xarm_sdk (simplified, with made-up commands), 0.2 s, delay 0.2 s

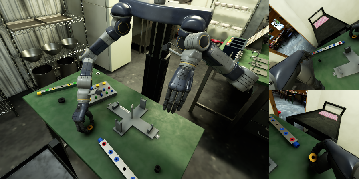R 576 -87 875, -2 37 -93, 100 4 0, 25, tips 15 26 124, 23 65 125, 6 66 125, -10 40 60, -21 39 55. L 417 247 1123, 0 0 -100, -100 0 0, 96, tips 15 12 123, 21 -106 124, 4 -106 125, -13 -107 122, -28 -104 102. Base. Camera 881 301 1527, -69 -33 -64, -48 88 6
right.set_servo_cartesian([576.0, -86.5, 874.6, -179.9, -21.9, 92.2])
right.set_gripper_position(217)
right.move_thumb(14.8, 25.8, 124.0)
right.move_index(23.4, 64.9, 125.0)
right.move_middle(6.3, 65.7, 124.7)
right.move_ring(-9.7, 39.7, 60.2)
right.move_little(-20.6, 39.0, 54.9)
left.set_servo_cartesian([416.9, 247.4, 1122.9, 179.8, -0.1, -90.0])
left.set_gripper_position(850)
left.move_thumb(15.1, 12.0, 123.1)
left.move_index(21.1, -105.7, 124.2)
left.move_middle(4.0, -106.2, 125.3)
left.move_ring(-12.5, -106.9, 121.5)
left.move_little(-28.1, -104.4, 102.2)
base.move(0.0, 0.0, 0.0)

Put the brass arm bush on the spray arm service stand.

right.set_servo_cartesian([545.3, -61.2, 920.8, -180.2, -21.9, 100.8])
right.set_gripper_position(84)
right.move_thumb(16.8, 40.3, 120.5)
right.move_index(22.5, 58.0, 123.2)
right.move_middle(6.1, 59.9, 122.8)
right.move_ring(-9.6, 41.0, 56.9)
right.move_little(-20.8, 39.7, 52.5)
left.set_servo_cartesian([416.3, 246.9, 1123.3, 179.9, -0.1, -90.0])
base.move(-0.1, 0.0, 0.0)
